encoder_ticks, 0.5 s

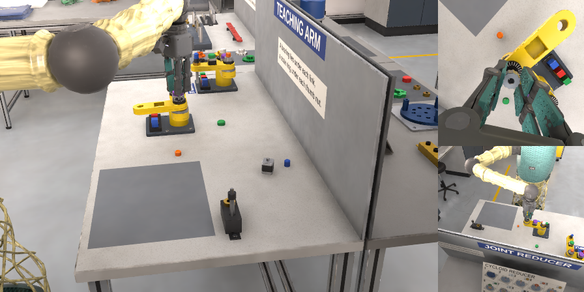R joints 96 23 89 97 -85 -90 -137, 726 63 184, 1 0 -100, -52 85 0, 23. Torso joints 661. Base. Camera 699 -1199 652, 9 88 -47, 99 -12 -2
3141,2309,3056,3156,1086,1025,486,23,661,0,0,2048

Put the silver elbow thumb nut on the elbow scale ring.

3129,2309,3054,3158,1074,1030,488,15,661,0,0,2048
